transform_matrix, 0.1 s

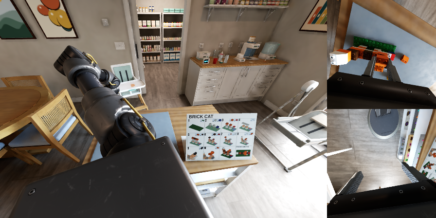R 364 -129 369, 0 0 -100, 0 100 0, 110. L 20 795 137, 0 0 -100, 100 -4 0, 31. Base. Head 67 39. Camera 83 79 691, 30 72 -63, 92 -39 0
right matrix: -1.000 0.000 0.000 0.364 0.000 1.000 0.000 -0.129 0.000 0.000 -1.000 0.369; gripper: 0.110
left matrix: 0.045 0.999 0.004 0.020 0.999 -0.045 0.001 0.795 0.001 0.003 -1.000 0.137; gripper: 0.031
base: 0.000 0.000 0.000
head: 1.171 0.679

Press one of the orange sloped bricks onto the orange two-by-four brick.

left matrix: 0.044 0.999 0.003 0.020 0.999 -0.044 0.000 0.795 0.001 0.003 -1.000 0.134; gripper: 0.000
